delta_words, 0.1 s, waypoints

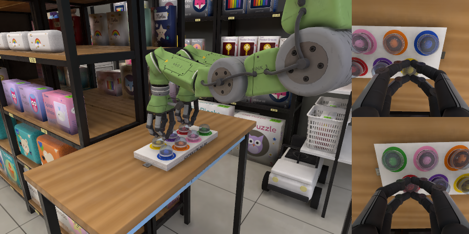R 41 332 890, -1 100 1, -61 0 -79, 0, tips 18 -5 146, 18 8 146, -18 7 145, -18 -7 145. L -56 332 762, -1 100 1, -62 0 -79, 0, tips 19 6 145, 18 -7 146, -18 -7 145, -18 7 145. Base. Camera 403, -1 33 94, 100 2 0

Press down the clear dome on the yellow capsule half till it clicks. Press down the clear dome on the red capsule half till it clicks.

R right 1 down 3 tipright 1t500502498i500496498m500497499r500503499 L down 2 near 1 tipnear 1 ccw 1 tipright 1t500498499i500505499m500503499r500496500 B499500500
